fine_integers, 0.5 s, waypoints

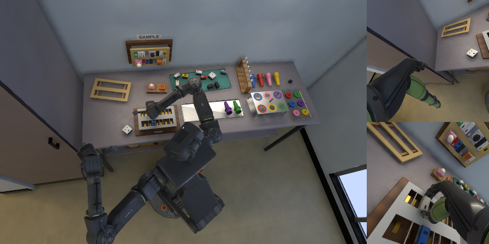R 450 -63 64, 0 0 -100, 86 -51 0, 39, tips 13 19 124, 23 73 125, 6 73 125, -10 43 56, -22 42 51. L 300 358 305, 0 0 -100, -100 0 0, 96, tips 15 12 123, 21 -106 124, 4 -106 125, -13 -107 122, -28 -104 102. Base. Camera -131 301 1377, 26 -35 -90, -63 -77 11
45024,-6277,6429,-27263,-15589,-52,3916,1312,1899,12386,2334,7291,12511,580,7338,12481,-1009,4262,5598,-2209,4206,5103,30021,35826,30549,22212,-22212,39,9600,1502,1198,12308,2111,-10566,12424,400,-10619,12530,-1256,-10691,12154,-2816,-10436,10223,0,0,0

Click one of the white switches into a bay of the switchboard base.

44997,-6360,6394,-27219,-15588,169,2584,1422,2632,12237,2283,6936,12458,595,6983,12379,-1017,4275,5563,-2141,4126,5068,30235,35793,30503,22206,-22206,5,9600,1501,1197,12309,2112,-10565,12424,400,-10618,12530,-1256,-10691,12154,-2816,-10436,10223,-6,-4,0
